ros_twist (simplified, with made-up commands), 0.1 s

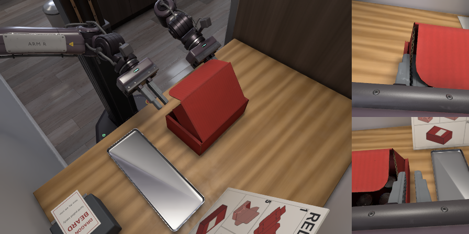R 439 -69 969, 89 4 -45, 4 -100 -1, 13. L 473 166 931, 91 2 -42, 3 -100 2, 2. Base. Camera 743 -278 1448, -42 36 -84, 69 72 -4

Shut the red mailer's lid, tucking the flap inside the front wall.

right_twist: {linear: {x: 0.002, y: 0.006, z: 0.172}, angular: {x: -0.11, y: 0.20, z: 0.52}}
right_gripper: {position: 0.013}
left_twist: {linear: {x: 0.002, y: -0.003, z: 0.000}, angular: {x: 0.00, y: 0.00, z: 0.00}}
left_gripper: {position: 0.000}
cmd_vel: {linear: {x: 0.000, y: 0.000}, angular: {z: 0.00}}
